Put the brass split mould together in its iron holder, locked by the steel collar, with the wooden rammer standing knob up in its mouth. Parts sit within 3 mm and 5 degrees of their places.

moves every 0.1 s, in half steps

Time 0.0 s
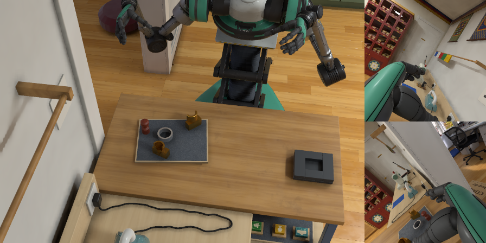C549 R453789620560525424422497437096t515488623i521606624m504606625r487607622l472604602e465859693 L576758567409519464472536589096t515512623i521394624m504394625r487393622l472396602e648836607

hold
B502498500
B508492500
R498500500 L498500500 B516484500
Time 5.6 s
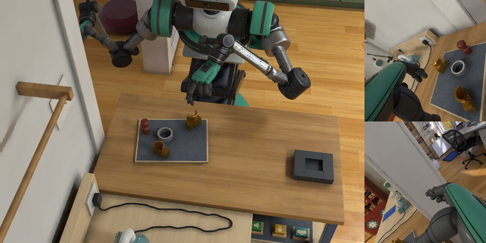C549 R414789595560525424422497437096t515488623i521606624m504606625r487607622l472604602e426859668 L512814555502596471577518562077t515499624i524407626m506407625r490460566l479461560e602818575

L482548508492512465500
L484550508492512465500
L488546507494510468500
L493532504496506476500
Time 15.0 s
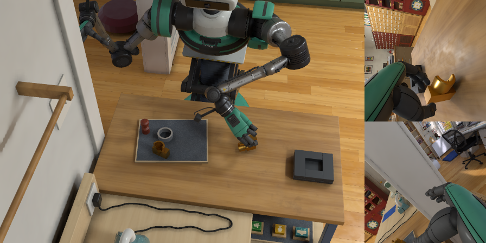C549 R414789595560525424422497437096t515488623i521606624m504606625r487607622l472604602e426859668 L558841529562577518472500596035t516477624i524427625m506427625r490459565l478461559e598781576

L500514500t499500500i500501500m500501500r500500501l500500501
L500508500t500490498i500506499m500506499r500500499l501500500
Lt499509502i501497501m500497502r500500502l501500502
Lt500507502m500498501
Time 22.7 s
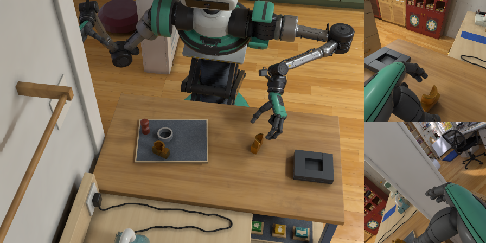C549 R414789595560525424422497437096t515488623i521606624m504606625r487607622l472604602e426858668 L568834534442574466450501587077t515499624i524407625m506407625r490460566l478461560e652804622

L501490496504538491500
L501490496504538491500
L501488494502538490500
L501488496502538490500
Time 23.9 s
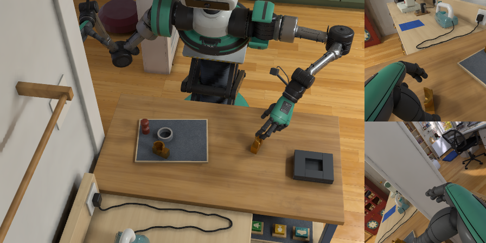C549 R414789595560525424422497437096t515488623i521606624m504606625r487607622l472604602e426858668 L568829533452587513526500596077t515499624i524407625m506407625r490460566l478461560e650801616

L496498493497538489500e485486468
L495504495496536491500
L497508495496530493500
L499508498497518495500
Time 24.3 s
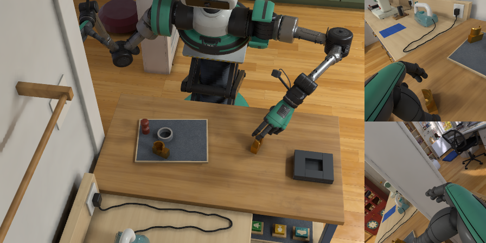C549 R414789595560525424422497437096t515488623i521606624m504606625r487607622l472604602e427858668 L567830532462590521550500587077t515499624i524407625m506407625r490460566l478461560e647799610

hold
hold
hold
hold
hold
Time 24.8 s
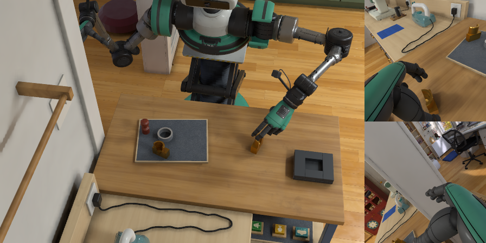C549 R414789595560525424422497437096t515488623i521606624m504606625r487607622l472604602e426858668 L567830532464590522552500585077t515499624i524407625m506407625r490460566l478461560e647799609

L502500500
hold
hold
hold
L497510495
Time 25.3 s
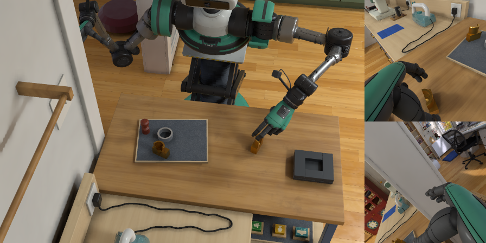C549 R414789595560525424422497437096t515488623i521606624m504606625r487607622l472604602e426858668 L567830532463590522552500585077t515499624i524407625m506407625r490460566l478461560e647799610

L494522490
L491536485e497496489
L493542486
L494544490
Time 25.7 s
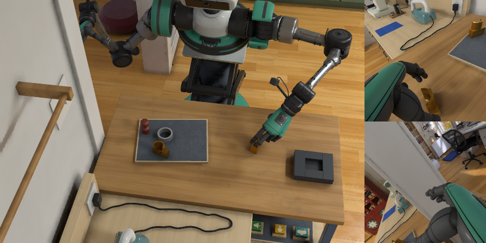C549 R414789595560525424422497437096t515488623i521606624m504606625r487607622l472604602e426859668 L566838529464590522552500585077t515499624i524407625m506407625r490460566l478461560e646799608

L497544495t500498500i500502500m500502500
L500540498t500494500i500503500m500503500r500500499l501500499
L502534500t500497500m500502500r500499500l501500500
L500526500t500494500i500504500m500503500r500500499
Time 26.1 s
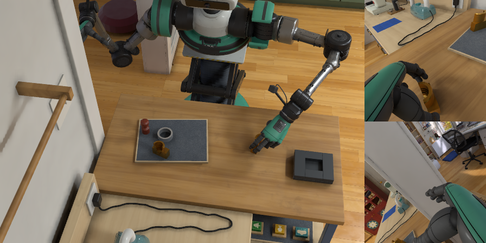C549 R414789595560525424422497437096t515488623i521606624m504606625r487607622l472604602e426858668 L566846529463590522552500585070t515495624i524410625m506410625r490460566l479461559e646801607

L500518500t500501500i500501500m500501500r500500501
L500510500
hold
Li500499500
Lt500497500i500503500m500503500r500500499
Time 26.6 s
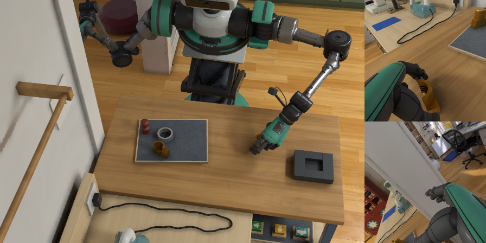C549 R414789595560525424422497437096t515488623i521606624m504606625r487607622l472604602e426858668 L566848529463590522552500585070t515496624i524411625m506411625r490460567l479461560e646801607

Lt500491500i500509500m500508500
Lt500488500i500513500m500512500
Lt500488500i500511500m500512500
Lt500495500i500502500m500501500
Lt501482498i499507499m500505498r500499498l500500498
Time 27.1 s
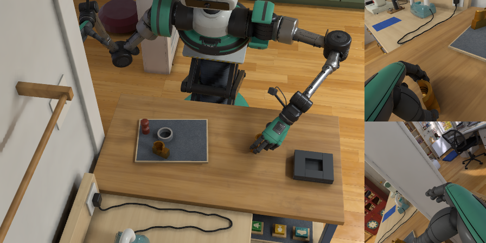C549 R414789595560525424422497437096t515488623i521606624m504606625r487607622l472604602e426858668 L565848529463590522552500585056t515490625i524419626m506419626r490460566l479461560e646801607

Lt502470494i498512498m500511496r500500497l500500497
Lt503468493i498515498m500513496r500500497l501500497
Lt503467493i499518498m499516497r500500497l501499497
Lr500500497
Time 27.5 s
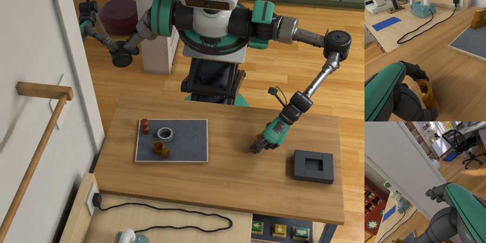C549 R414789595560525424422497437096t515488623i521606624m504606625r487607622l472604602e426858668 L566848529463590522552500585054t515487624i524418625m506418625r490460563l479461556e646801607

Lr500500497l500500498
Lm500516496r500500497l500500498
hold
L500496500r500499497l500499498
L502476499
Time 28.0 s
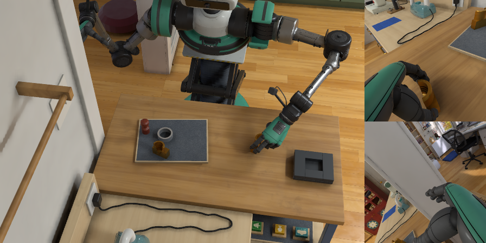C549 R414789595560525424422497437096t515488623i521606624m504606625r487607622l472604602e426858668 L566848529463590522552500585054t515488625i524419625m506419625r490460559l479460553e646801607

L507456498500498500500
L518450492500484500500t503465491i498514497m499521494r500499499l500499499
L530456487500470500500
L534466486502462499500
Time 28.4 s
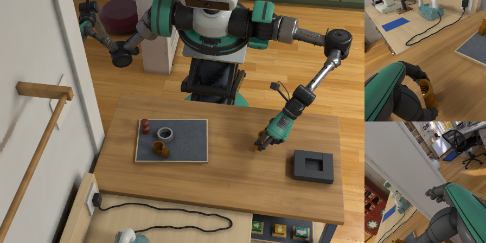C549 R414789595560525424422497437096t515488623i521606624m504606625r487607622l472604602e426858668 L569840527462590518543500590051t515486624i524423625m505418626r490459557l478459552e647800609

L532474485502460499500r499499499l500499499
L530480485502460500500
L530482485502460500500
L532484485502460500500
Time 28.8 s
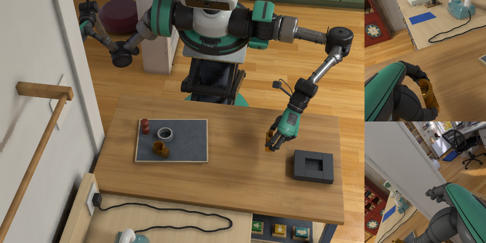C549 R414789595560525424422497437096t515488623i521606624m504606625r487607622l472604602e426858668 L575836523458590508516498599051t515486624i523423625m505418626r490458556l478458551e649801613

L532484487502460500500
L532486485502460500500
L530488485502460500500
L530488485502460500500
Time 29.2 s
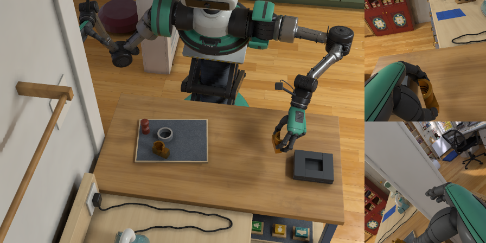C549 R414789595560525424422497437096t515488623i521606624m504606625r487607622l472604602e426858668 L581834520457590498490497600051t515486624i523423625m505418626r490458556l478458551e649801614

L530488485502460500500
L530488485502460500500
L530488485504458501500
L530490485502458500500
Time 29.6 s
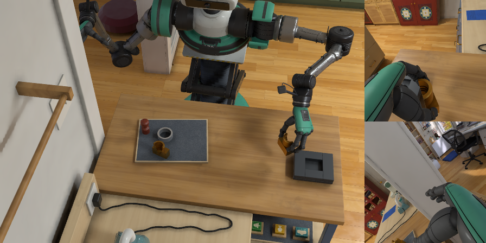C549 R414789595560525424422497437096t515488623i521606624m504606625r487607622l472604602e426858668 L588832515459590486459495591051t515486624i523423625m505418626r490458556l478458551e649800613

L530490485502460500500e495490486
L532492485502460500500e493488486
L532490485501460502500e492488482
L530494485501460502500e490488481
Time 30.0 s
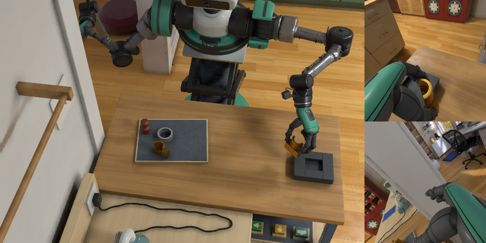C549 R414789595560525424422497437096t515488623i521606624m504606625r487607622l472604602e426858668 L595831512464590476435494575051t515486624i523423625m505418626r490458556l478458551e647798611

L530492485502460500500
L530492485502460500500
L530494485501460502500
L530494485501458502500
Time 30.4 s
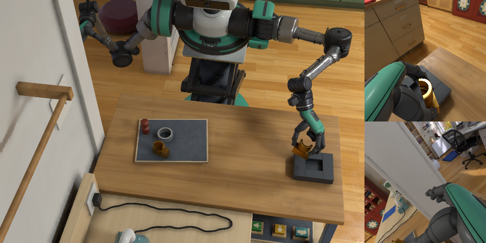C549 R414789595560525424422497437096t515488623i521606624m504606625r487607622l472604602e426858668 L602831508471590468416492554051t515486624i523423625m505418626r490458556l478458551e645796606

L530496485502458500500
L530498485502460500500
L531500483500462502500
L531506481500468502500
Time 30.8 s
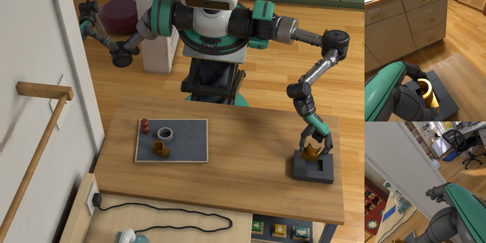C549 R414789595560525424422497437096t515488623i521606624m504606625r487607622l472604602e426858668 L608831504480590461404491528051t515486624i523423625m505418626r490458556l478458551e641795601

L531514483500478500500
L521510491500488500500
hold
hold
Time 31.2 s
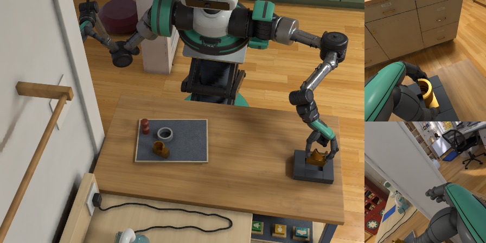C549 R414789595560525424422497437096t515488623i521606624m504606625r487607622l472604602e426858668 L613834501484590459402491517051t515486624i523423625m505418626r490458556l478458551e639795599

L500494502t502466491i499515497m501522494r500499500
hold
L500502502497500497500e505496505
L499506506493500494500e503498505
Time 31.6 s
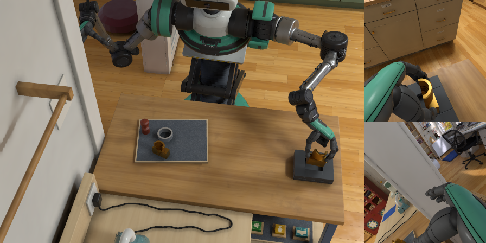C549 R414789595560525424422497437096t515488623i521606624m504606625r487607622l472604602e426858668 L613835501485590458402492518051t514486624i524423625m506417626r490457556l478458551e639795599

L499508506491500494500
L497504505489500493500
L499510506
L500508502
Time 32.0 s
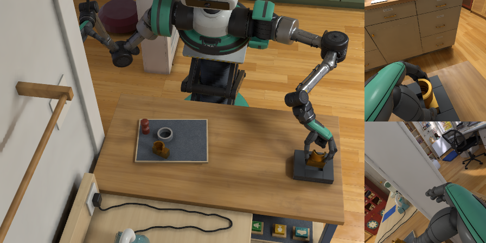C549 R414789595560525424422497437096t515488623i521606624m504606625r487607622l472604602e426858668 L613837502489588453402497518051t513486624i524423625m506417626r490457556l478458551e640796600

L500508502
L500508502
L500506502t505466491i498515497
L501506502
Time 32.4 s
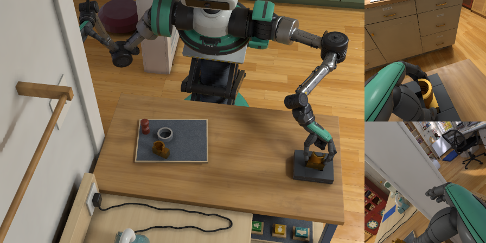C549 R414789595560525424422497437096t515488623i521606624m504606625r487607622l472604602e426858668 L613839501489588453402497518051t514486624i524423625m506417626r490457556l478458551e640796600

L501504502
L504502501
L504498501499500498500
L500498502498500491500
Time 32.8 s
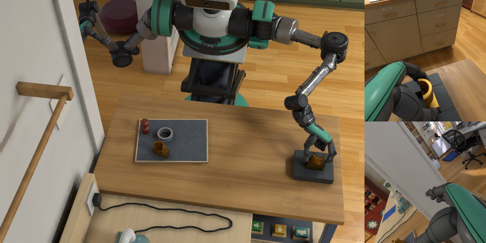C549 R414789595560525424422497437096t515488623i521606624m504606625r487607622l472604602e426858668 L613840501489588453402498518051t515487624i524423625m506418626r490457556l478458551e641797600

L497502503497500487500
L495504503496500484500
L495506503497500487500
L498506501
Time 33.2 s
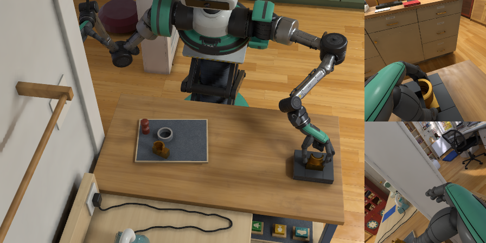C549 R414789595560525424422497437096t515488623i521606624m504606625r487607622l472604602e426858668 L612842502497587451402507518051t515487624i524424625m506418626r490457556l478458551e640797598

L499508498
L499506498
L499506498
L500504500
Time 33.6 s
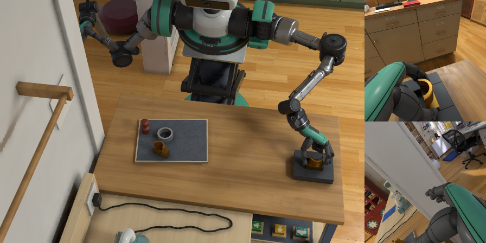C549 R414789595560525424422497437096t515488623i521606624m504606625r487607622l472604602e426858668 L612843501498587451402508518051t515487624i524424625m506418626r490457556l478458551e639797598

L500508500t502478497i499508499m500513497
Lt500496500i500501500m500502500
Lt500501500i500499500m500499500
Lt500501500i500498500m500499500
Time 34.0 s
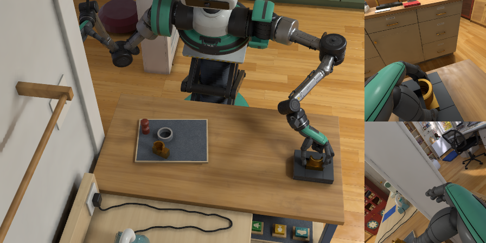C549 R414789595560525424422497437096t515488623i521606624m504606625r487607622l472604602e426858668 L612844501498587451402508518054t515489625i524423625m506416626r490457556l478458551e639798598

L500506500t500501500i500497500m500498500
Lt500502500i500496500m500498500
Lt500507499i499490500m500493499r500501502l500501502
Lt500505499i499488500r500503504l500501503
Lt500503500i499489500m500497500r500502506l501502506
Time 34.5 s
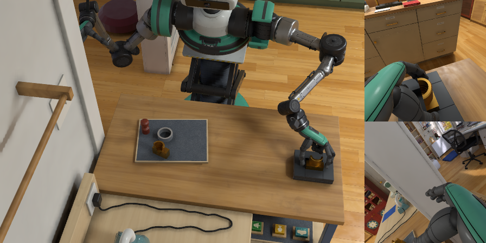C549 R414789595560525424422497437096t515488623i521606624m504606625r487607622l472604602e426858668 L612844501498587451402508518068t515494624i524412625m506410625r490459559l478459553e639798597

Lt500499500i500497500m500502500r500501504l501501503
Li500502500m500504500
Lr500500502l500500502
Lr500499503
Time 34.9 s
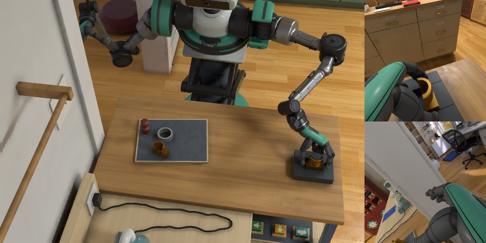C549 R414789595560525424422497437096t515488623i521606624m504606625r487607622l472604602e426858668 L612844501498587451402507518065t515493624i523413625m506413625r490460563l478460557e639798598

Lr500500502
Lr500500502l500500502
L500490500t500503500i500497500m500497500
L500470500
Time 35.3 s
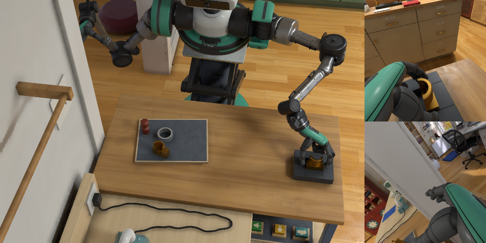C549 R414789595560525424422497437096t515488623i521606624m504606625r487607622l472604602e426858668 L612843501498587451402507518068t514494624i523411625m506412625r490459565l478460559e639798598

L496446501500502500500t500503500m500497500r500500501l501501501e498482500
L486426505502508500500t501503500i500498500m500497500e501478504
L474424506504518499500t501503500i500498500m500497500e501478504
L464444505509528498500i500497500
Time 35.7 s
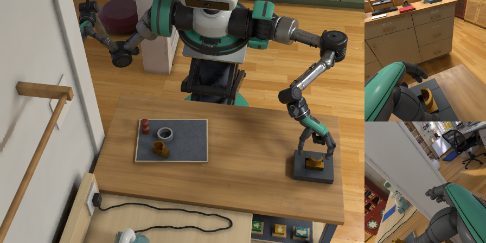C549 R414789595560525424422497437096t515488623i521606624m504606625r487607622l472604602e426859668 L608830502494588454404507527074t515498624i524409625m506408625r490459566l479461560e639794598

L456466504509536496500
L453478505509538496500
L453482505509540496500
L453484505509540496500
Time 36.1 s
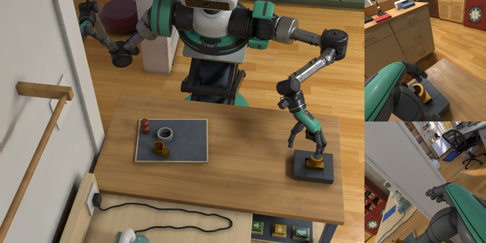C549 R414789595560525424422497437096t515488623i521606624m504606625r487607622l472604602e426858668 L598825503485592463415507552076t515498624i524407625m506408625r490459566l479461560e639793599

L453486505509540496500
L451490507508538494500
L449490506508538494500
L449492506508540494500e492488498
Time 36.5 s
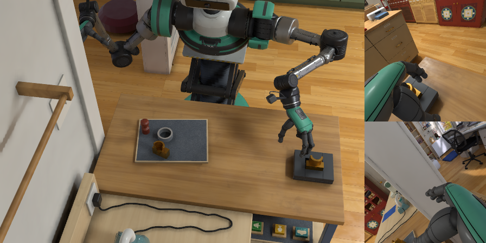C549 R414789595560525424422497437096t515488623i521606624m504606625r487607622l472604602e426858668 L589824504481594472430507571076t515498624i524407625m506408625r490459566l479461560e639792599

L451490507508540494500
L451490507506538491500
L449494506506538491500
L448494504504538491500
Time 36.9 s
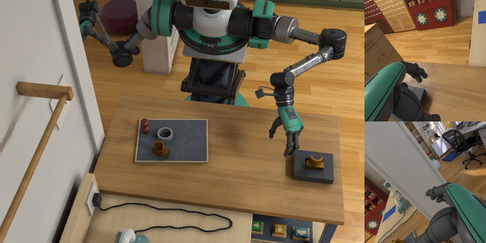C549 R414789595560525424422497437096t515488623i521606624m504606625r487607622l472604602e426858668 L578822506480597484456505589076t515498624i524407625m506408625r490459566l479461560e637790597

L450494504504538491500
L449494506502540490500
L449494508502540490500
L449496508502538490500
